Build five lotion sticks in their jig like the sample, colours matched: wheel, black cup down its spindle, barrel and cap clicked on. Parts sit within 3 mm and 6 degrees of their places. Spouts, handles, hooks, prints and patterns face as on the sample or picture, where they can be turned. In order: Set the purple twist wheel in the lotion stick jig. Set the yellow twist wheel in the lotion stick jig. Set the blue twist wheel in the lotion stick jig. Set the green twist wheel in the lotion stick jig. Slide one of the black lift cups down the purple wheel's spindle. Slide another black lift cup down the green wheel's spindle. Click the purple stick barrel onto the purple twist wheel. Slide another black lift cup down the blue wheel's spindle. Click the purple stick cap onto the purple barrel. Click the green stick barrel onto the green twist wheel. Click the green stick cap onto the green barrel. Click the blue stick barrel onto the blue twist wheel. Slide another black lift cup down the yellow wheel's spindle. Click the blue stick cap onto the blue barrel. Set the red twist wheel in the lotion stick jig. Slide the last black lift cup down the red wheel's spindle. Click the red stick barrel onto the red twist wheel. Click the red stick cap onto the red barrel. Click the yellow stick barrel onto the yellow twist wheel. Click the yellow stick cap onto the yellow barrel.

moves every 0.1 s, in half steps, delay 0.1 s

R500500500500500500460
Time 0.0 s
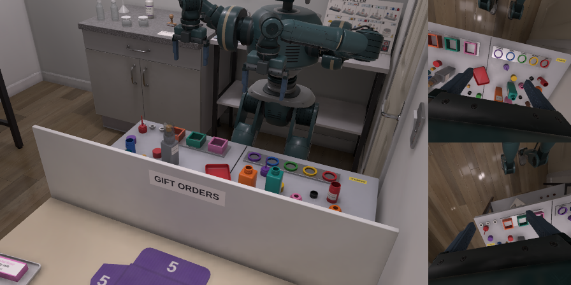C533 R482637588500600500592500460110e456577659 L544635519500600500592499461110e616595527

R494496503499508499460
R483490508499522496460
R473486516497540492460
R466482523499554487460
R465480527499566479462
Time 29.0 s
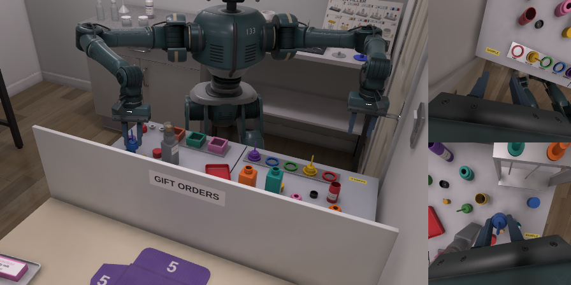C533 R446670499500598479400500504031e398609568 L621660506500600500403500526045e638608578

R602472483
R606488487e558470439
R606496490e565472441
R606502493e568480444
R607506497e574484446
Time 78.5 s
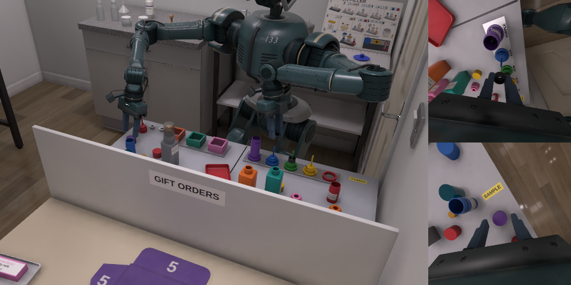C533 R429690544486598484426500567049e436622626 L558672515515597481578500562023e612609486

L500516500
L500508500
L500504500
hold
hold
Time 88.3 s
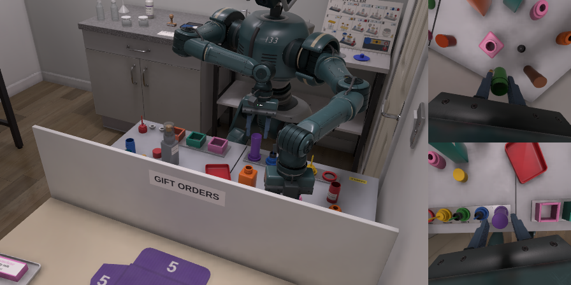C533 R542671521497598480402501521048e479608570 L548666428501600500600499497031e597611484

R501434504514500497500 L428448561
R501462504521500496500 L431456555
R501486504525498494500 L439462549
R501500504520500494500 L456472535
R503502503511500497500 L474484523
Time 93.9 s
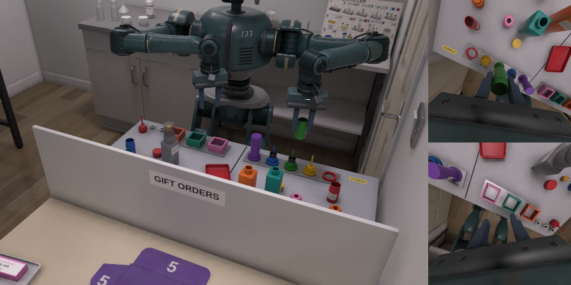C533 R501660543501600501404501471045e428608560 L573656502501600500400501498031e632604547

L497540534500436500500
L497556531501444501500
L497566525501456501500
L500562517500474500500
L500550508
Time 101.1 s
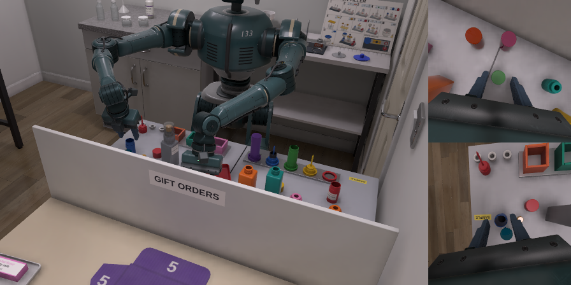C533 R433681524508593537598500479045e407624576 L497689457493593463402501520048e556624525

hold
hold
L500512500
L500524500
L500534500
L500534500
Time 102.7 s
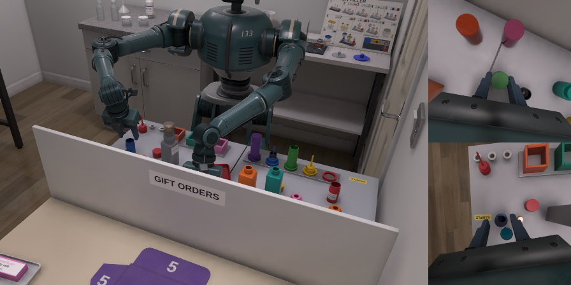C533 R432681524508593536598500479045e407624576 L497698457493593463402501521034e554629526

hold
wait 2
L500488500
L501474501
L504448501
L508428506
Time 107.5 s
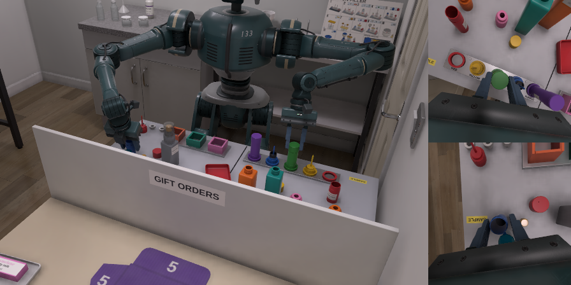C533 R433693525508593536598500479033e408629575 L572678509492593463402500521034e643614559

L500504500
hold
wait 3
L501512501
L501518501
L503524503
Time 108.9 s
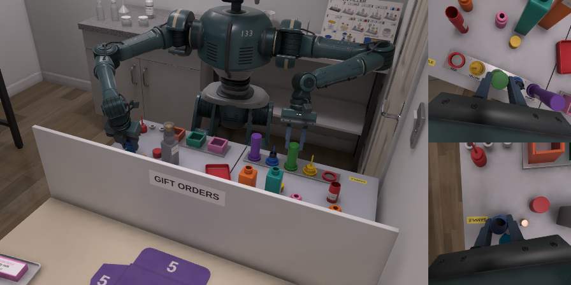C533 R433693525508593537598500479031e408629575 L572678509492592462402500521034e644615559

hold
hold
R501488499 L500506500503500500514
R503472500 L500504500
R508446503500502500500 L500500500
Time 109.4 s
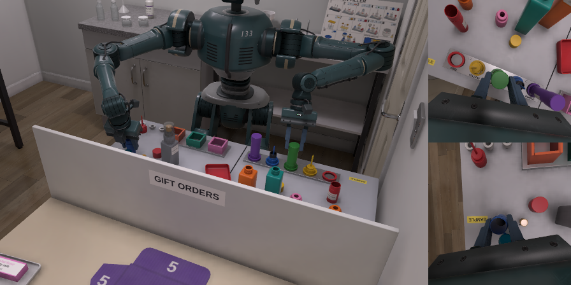C533 R433690525508593536598500479031e407628576 L572679509492593464402500521045e644615559

R518426507500504500500 L500494500
R541418513500510500500 L500484500
R564420519501516499500 L501472499
R582432523501522499500 L501446493
R595448524500528500500 L503426480504500499500
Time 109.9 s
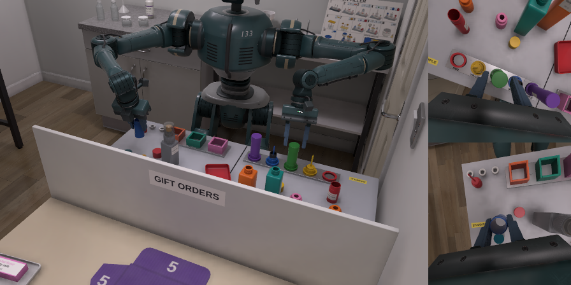C533 R446670528513593535595499468031e406621576 L572672508492593464402500521048e644614560

R602462523500534500500 L509428452513500496497
R606472519501536499500e517482486 L513444425523500494500e463460455
R607480514501536499500 L514466407531500494500e444456438
R606484510501538499500 L517486401535500493500
R605486506500540497500 L517500404533500493500
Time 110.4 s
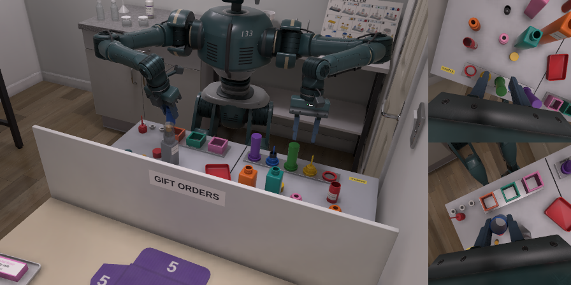C533 R474662533523593530579500439031e411617571 L576660489497599486402500521045e632604547

R600488502499538499500 L514502415525498494500
R598488499500538500500 L511502438516498496500
R599486497500538500500 L509502460508500497500
R598486493501538499500e548480466 L506502480503500497500
R599486489499538499500
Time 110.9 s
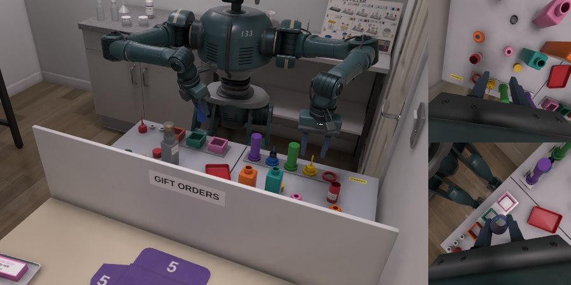C533 R501659532532593520554500416031e422614562 L578660474500600501402500521045e619603536

R598488485499538499500
R598486482500538500500
R599486478500540500500
R600488473499538499500
R603494468499538499500
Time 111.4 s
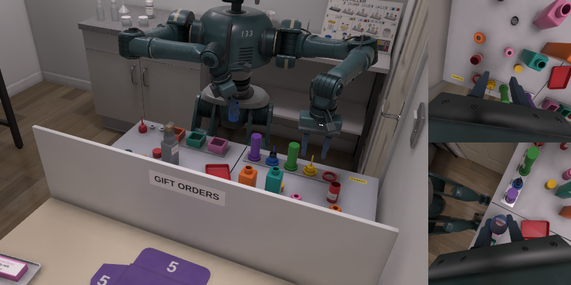C533 R525655527537593509524500403031e436610555 L578660474501600500402501520045e619603536

R603502465500536500500
R600516462500534500500
R595532462499530499500
R575550468499524499500
R554564475499516499500
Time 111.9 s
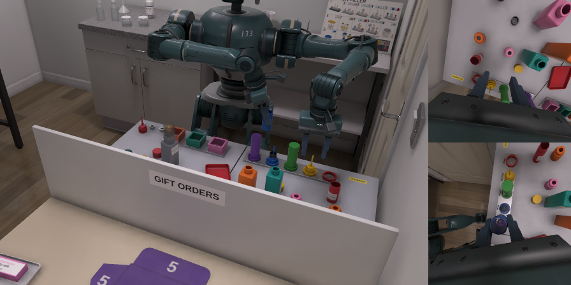C533 R553661517538592498492501400031e464609549 L579660474501600500402501520045e619603536

R530564485
R514556492
R504542496500500500500
R500530500e503504500
R499518499
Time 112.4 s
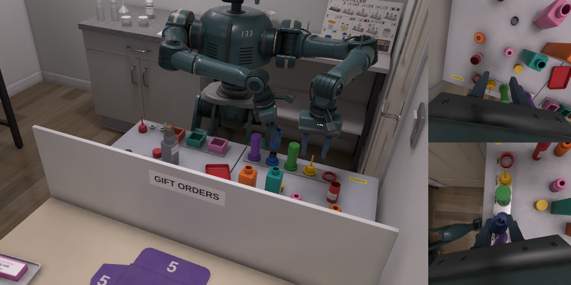C533 R558674515538592496489500401031e469615548 L578660474501600500402501520045e619603536

R499508499
hold
hold
hold
R499510501500504500500
R497520500500506500500
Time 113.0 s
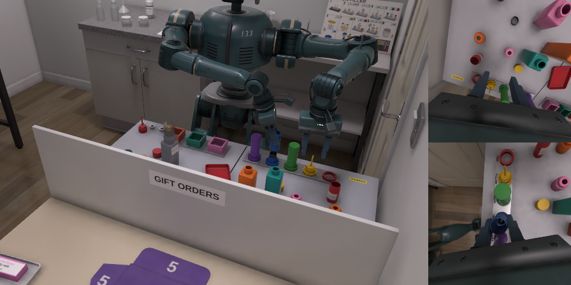C533 R558676515538592496488500401031e469616548 L578660474501600500402501520045e619603536

R497522500
R500520500
R501520501
R500520500
R500518500
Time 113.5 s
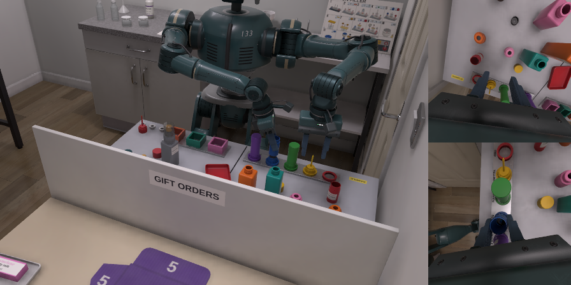C533 R558681515538592495487500401031e469618548 L579660474501600500402501520045e619603536

R500518500
R500516500
R500512500
R500508500
hold
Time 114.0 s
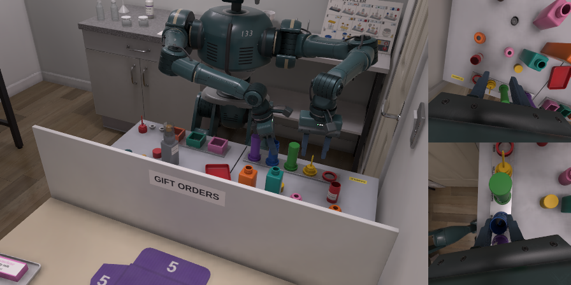C533 R558685515538592495487500401031e470620548 L578660474501600500402501520045e619603536

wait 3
R500512500
R499520501 L500500500
R499526501
R499530501
hold
hold
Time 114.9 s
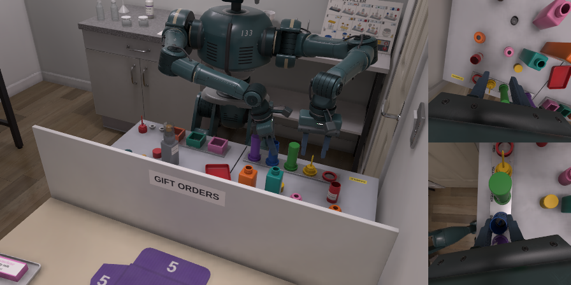C533 R558685515539592495486500401031e469621548 L578660475501600500402501520045e619603536

R499520501
R500512500
hold
hold
R500506500500500503514 L497504489
R500504500 L493512476497500500493
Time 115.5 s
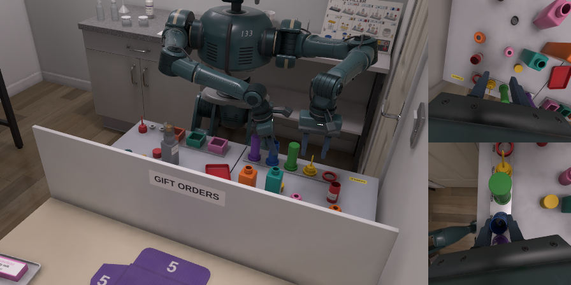C533 R558685515539592495486500401031e470620548 L578660474501600500402501520045e618604536

R500500500 L485520456493500501500
R500494500 L477526438489500503500
R500484500 L472534421484500504500
R500470500 L469542409482500504500
R496446499 L468552411483500503500
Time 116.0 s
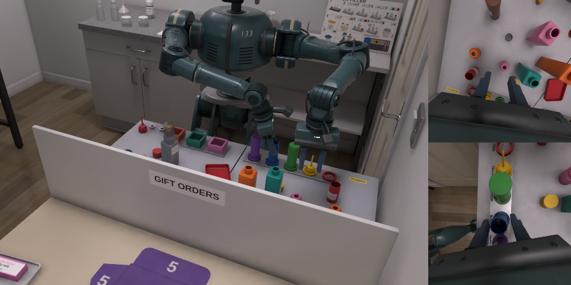C533 R558683515537593495486500401045e470619548 L573667459499600491402500520038e606609529

R484426493500502500500 L470560419483500503500
R459422482500508500500 L477566438487500501500
R434432470500514500500 L487566456490500501500
R411450462500520500500 L490560473
R400466459501524499500 L494550486
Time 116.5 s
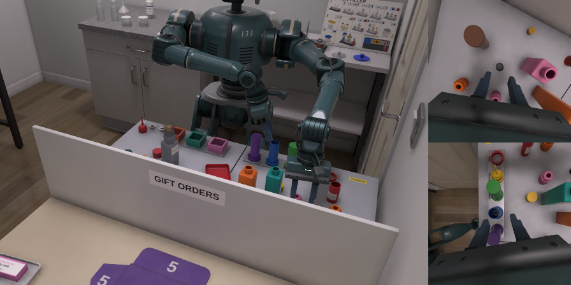C533 R547665510537592492479500402045e458609549 L567683442497598481402501520038e591620523

R395480460500526500500 L497536494
R393488460500528500503 L501524499
R391494464500530500500 L501514499
R390496469500530500500 L500508500
R390496471501532501500 L499504501
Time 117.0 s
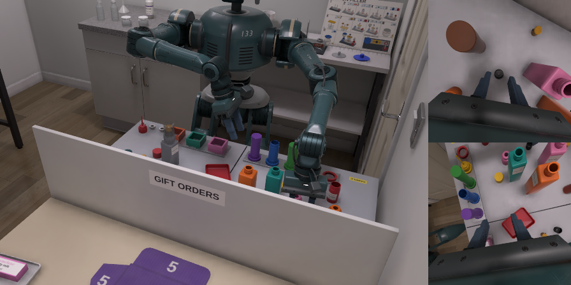C533 R518661500534592483455500411048e437607555 L567690441497598480402501521038e589624523

R387496474501534501500
R387496477500534500500
R385494481500534500500
R385494484500534500500e445488541
R385496487500534500500
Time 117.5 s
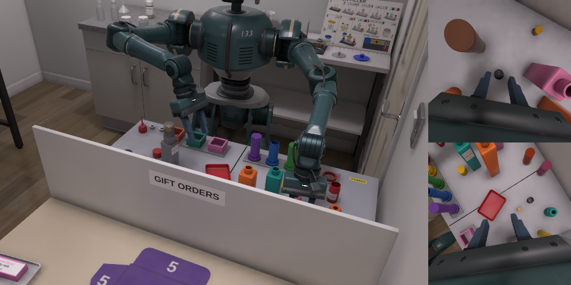C533 R490660495528592474432501427048e423606563 L567690441497598480402501521038e589624523

R384496491500532500500
R383496496501532501500
R384496500501534501500
R385496501500532500500
R385498504499530501500
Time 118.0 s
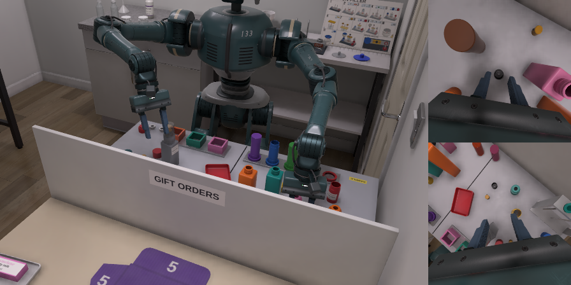C533 R456659493518593467411501454048e407605578 L567690441497598480402501521038e589624523

R384502508499530501500
R388514513500528500500e467508544
R392530514501526501500e472510542
R402552515501522501500
R417570515500518500500
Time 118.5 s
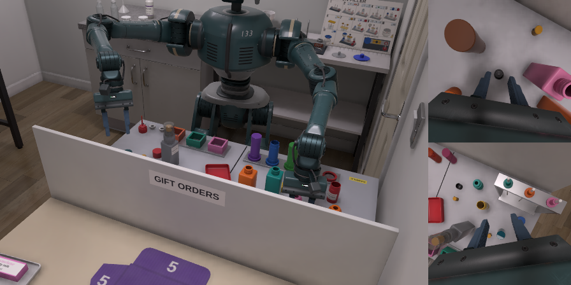C533 R426663496508593463402500479048e399609589 L567690441497598480402501521038e589624523

R438582511500512500500
R460584508500508500500
R477574506
R489560503
R496544501
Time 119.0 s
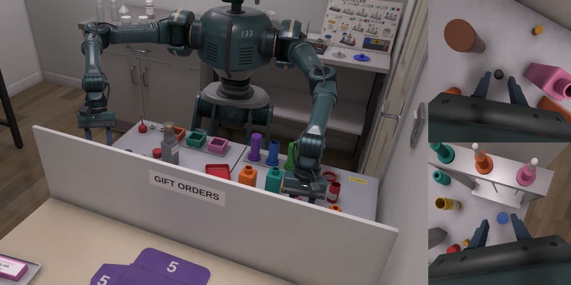C533 R413683499505593463401500487048e397617591 L567690441497598480402501520038e589624523

R500530500
R501518499
R501510499
R500504500
hold
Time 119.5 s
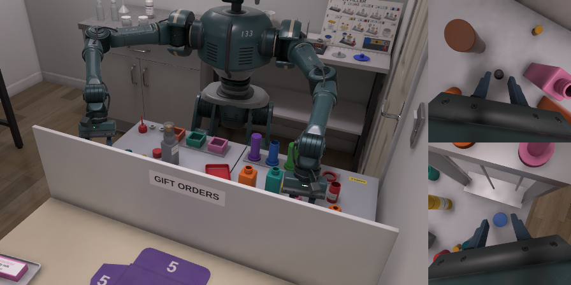C533 R413690499505593463401500487048e397619591 L567690441497598480402501520038e589624523

hold
hold
L501512499
L500522497
L499530499
L500532500
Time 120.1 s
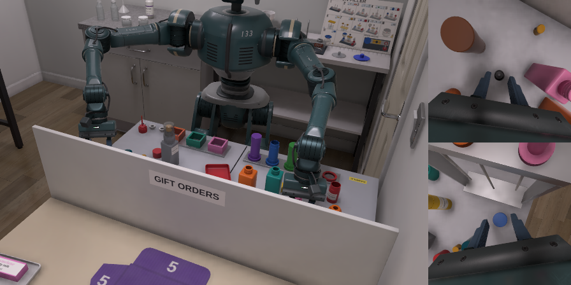C533 R413690499505593463401500487048e397619591 L567693441497598480402501521038e588626523

L500528500
L500518500
hold
hold
hold
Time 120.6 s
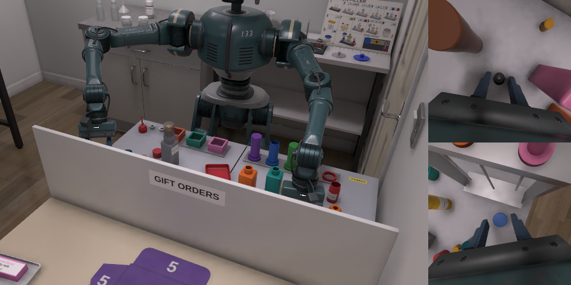C533 R413690499505593463401500487048e397619591 L567698441497598480402501521038e586629523

L500500500500500500477
hold
hold
hold
hold
hold
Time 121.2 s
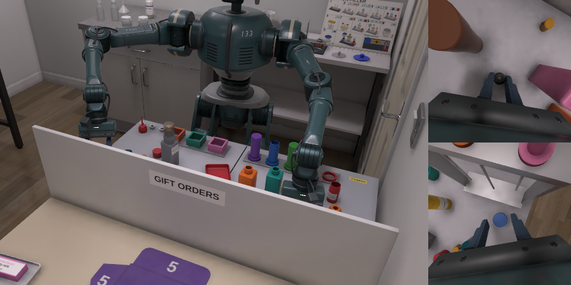C533 R413690499505593463401500487048e397619591 L567698441497598480402501521023e586629523

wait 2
L500488500
L501474501
L506452511
L508434525
L517426548e585432520
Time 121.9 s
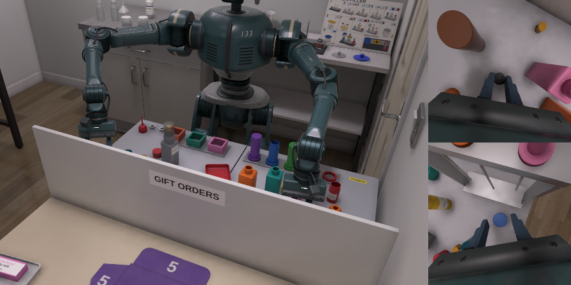C533 R413690499505593463401500487048e397619591 L568689443497598480402501521023e594622524

L522428568
L530438583
L531448591
L531456593
L531458596
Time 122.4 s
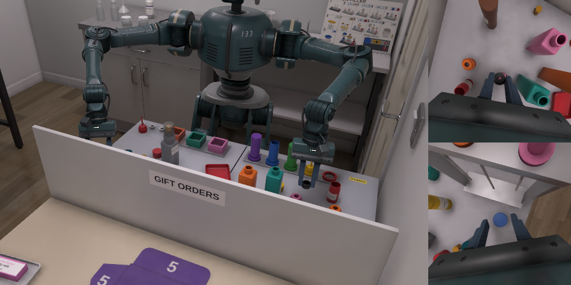C533 R413690499505593463401500487048e397619591 L575673465496598479402501520023e620609536

L532464598
L534468599
L534476599
L534486599
L531502591
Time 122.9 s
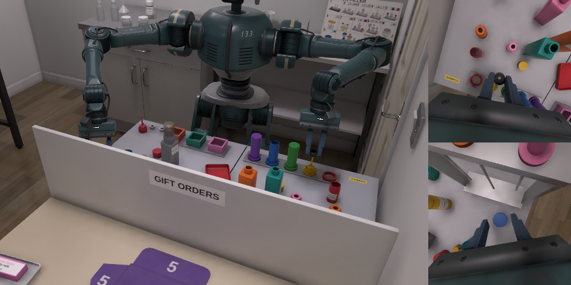C533 R413690499505593463401500487048e397619591 L583666491496598479402500520023e639609554

L527518575e539518557
L517534551e525518537
L508540528e513518518
L506538511e504510507
L501528501
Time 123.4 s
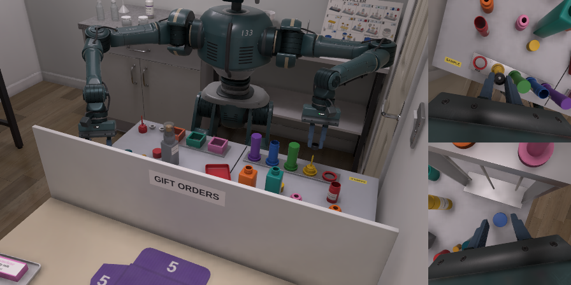C533 R413690499505593463401500487048e397619591 L587674504496598480402500520023e646614563

L500516500
L500510500
hold
hold
hold
R501510499 L500504500
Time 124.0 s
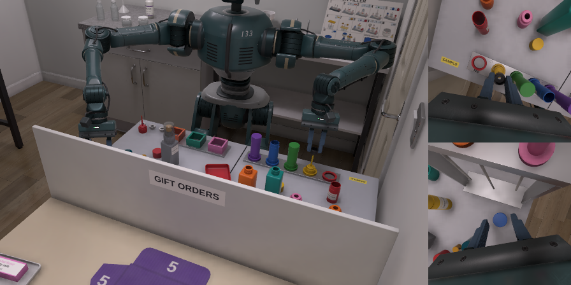C533 R413690499505593463401500487048e397619591 L587676503496598480402500521023e646615563

R503522497 L500508500
R503534497 L500514500
R500536500e507508493 L500516500
R500528500 L500520500
R500518500500500500476 L500522500
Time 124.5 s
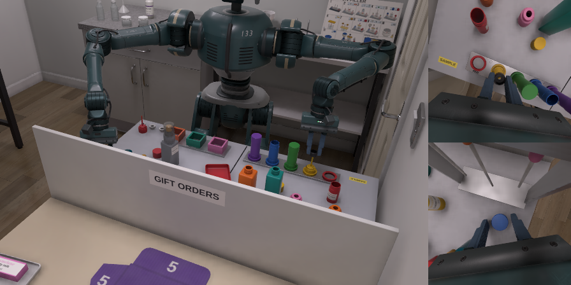C533 R413697499505593463401500487048e398621589 L587679504496598480402500521023e646615563

L500528500
R500502500 L500532500
L500532500
L500530500
L500524500
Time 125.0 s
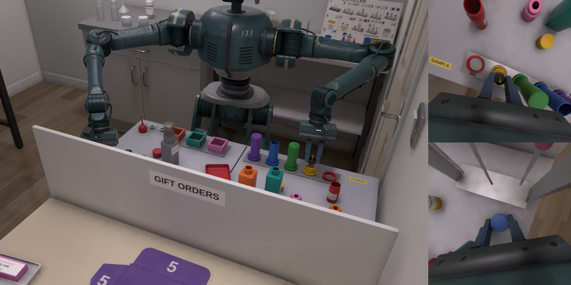C533 R413698499505593463401500487034e398622589 L587688504496598480402500521023e645616561

L500518500
L500510500
hold
hold
R500488500 L501502501500500500514
R503470500
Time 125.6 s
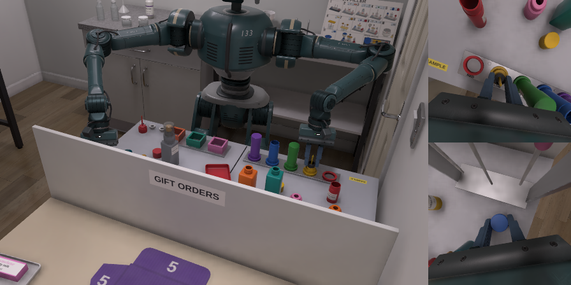C533 R413698499505593463401500487034e398621589 L587690504496598480402500521027e645617561

R510446499 L500500500
R521428496500498500500 L500496500
R541418490500496500500 L500488500
R564418487500494500500 L500478500
R583430485501492501500e521464470 L500458500
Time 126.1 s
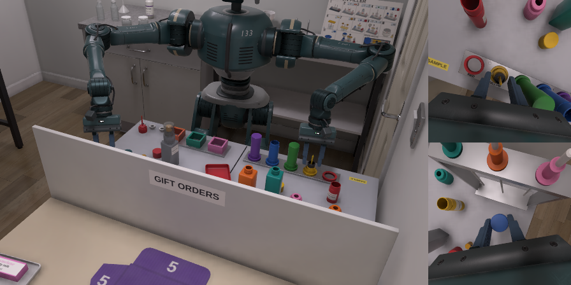C533 R422679497506592462401500484034e398614588 L587688504496598480402500521037e645617561

R595444485500492500500e527464465 L501438501
R603456487500492500500 L504420504503500500500
R605464489500490500500 L508410506507500499508
R607472492500488500500 L517414514511500497500
R609478493501488499500 L525430520517500497500e501480507
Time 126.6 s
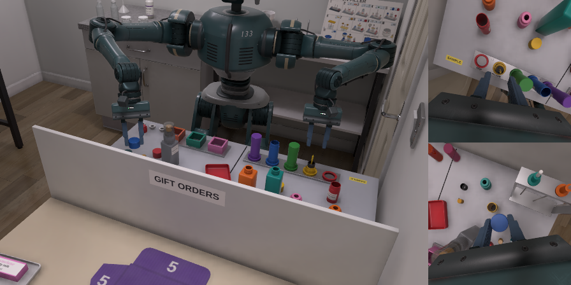C533 R449667493509593463403500476034e407607578 L589667505497599484402500520045e646614564

R610480497500488500500 L531454526521500496500e500488503
R610480500499486499500 L531476526523500494500e501496501
R610480503499486499500 L525490523518500496500e503496506
R612480504500486500500 L517492514510500499500e501498504
R610480509500488500500 L510496507504500499500
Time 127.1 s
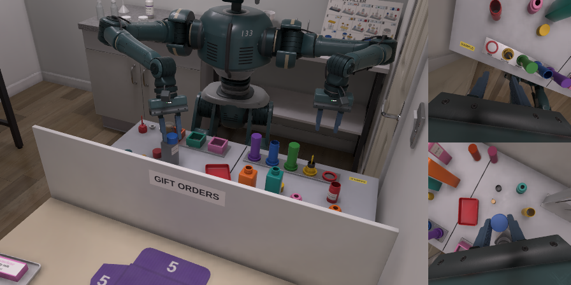C533 R479662493514593465407500464034e420603566 L596660511500600500402500521045e647612566

R609478513500488500500
R607480517500486500500
R609480519501486499500
R609480521500488497500
R607480526499488499500e571480478
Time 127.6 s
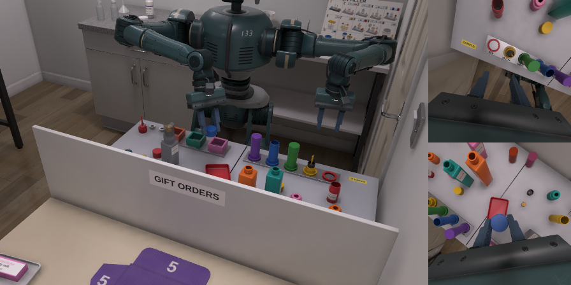C533 R509656498518593467412501453034e437599557 L597660511500600501402500521045e647612566

R606480527500488500500
R606482530500488500500
R605488534500488500500
R605496537499488499500
R603510538499488499500
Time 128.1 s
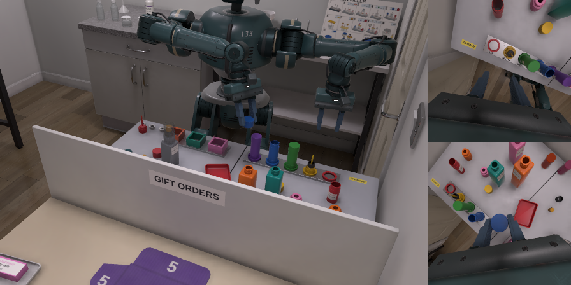C533 R538652506522592469417501444034e457596553 L597660511500600501402500521045e647613566

R596524540500490500500
R579544534500492500500
R559558526
R534562517
R517554509
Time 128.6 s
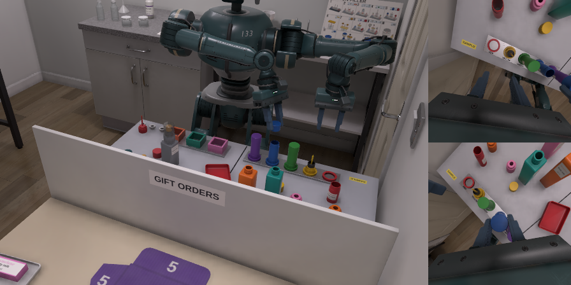C533 R557664514524592470421501439034e473601551 L597660511500600501402500521045e647613566

R506540503
R501530501
R500518500
R500510500
hold
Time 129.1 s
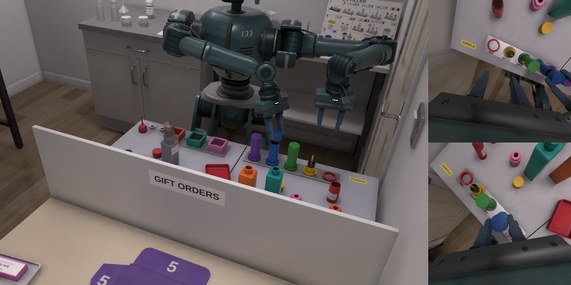C533 R557671514524592470421501439034e474604550 L597660511500600501402500521045e647613566

hold
hold
R497506500
R497514500
R497516500
R499516501
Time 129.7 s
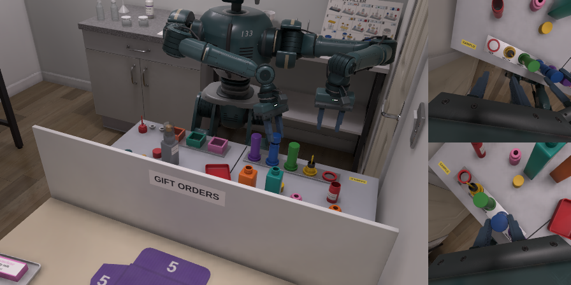C533 R557674514524592470421501439034e474605550 L597660511500600501402500520045e647613566

R500516500
R500518500
R500518500501500501500
R500514500
hold
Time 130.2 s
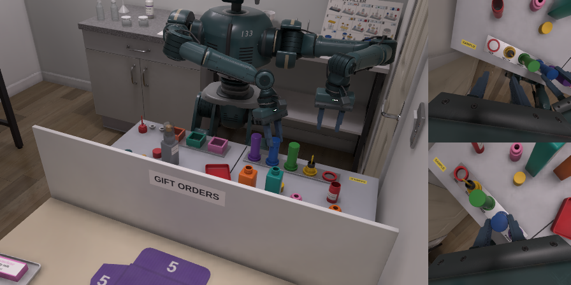C533 R557678514524593470421501439034e474608550 L597660511500600501402500520045e647613566

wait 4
R500512500
R499520501
R499524501
R499528501
R499530501
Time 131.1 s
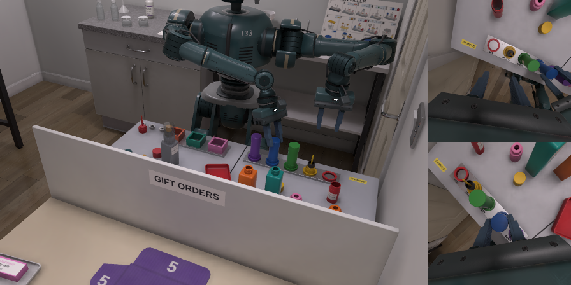C533 R557678514524592469421501439034e474608550 L597660512500600500402500521045e647612566

R499526501
R499520501
R500512500
L500500497
hold
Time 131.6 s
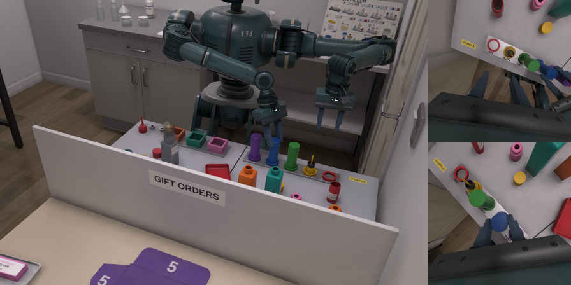C533 R557678514524592470421501439034e474608550 L597660511500600501402500520045e647613566

hold
hold
R497506500501498501514
R499502499
hold
